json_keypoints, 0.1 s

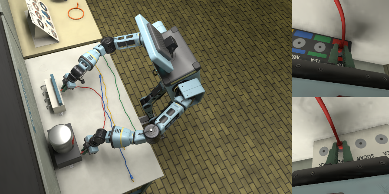R 738 -220 53, 59 0 -81, 1 100 1, 13. L 740 270 53, 55 0 -83, 0 100 -1, 13. Base. Camera 773 802 1725, -30 -40 -87, -91 40 13
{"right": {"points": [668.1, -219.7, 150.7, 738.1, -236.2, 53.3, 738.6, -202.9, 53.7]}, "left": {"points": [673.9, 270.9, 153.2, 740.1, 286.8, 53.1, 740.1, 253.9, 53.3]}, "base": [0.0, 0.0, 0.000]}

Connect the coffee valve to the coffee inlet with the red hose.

{"right": {"points": [686.4, -220.2, 148.4, 758.3, -230.2, 52.3, 758.6, -210.0, 52.5]}, "left": {"points": [691.6, 271.6, 151.4, 758.9, 280.5, 52.0, 758.9, 260.5, 52.2]}, "base": [-0.5, 0.0, 0.000]}
